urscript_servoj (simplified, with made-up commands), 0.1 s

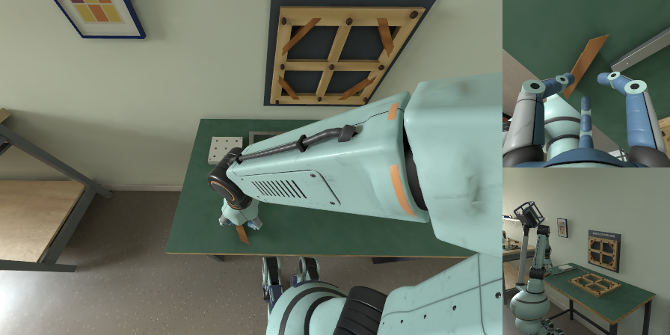R joints -49 -1 131 -13 44 123, 203 239 56, 1 -1 -100, 42 -91 1, 41, tips 0 -29 147, 25 14 147, -25 14 147. Torso joints 183. Base. Camera 49 211 560, 55 1 -83, 1 -100 0
servoj([-0.8560, -0.0219, 2.2937, -0.2233, 0.7604, 2.1494])
rq_move(182)
set_thumb([0.000, -0.029, 0.147])
set_index([0.025, 0.014, 0.147])
set_middle([-0.025, 0.014, 0.147])
set_torso([0.183])
set_base([0.000, 0.000, 0.0000])

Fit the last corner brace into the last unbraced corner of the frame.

servoj([-0.8819, 0.0093, 2.2921, -0.2278, 0.7284, 2.1914])
set_thumb([0.000, -0.028, 0.146])
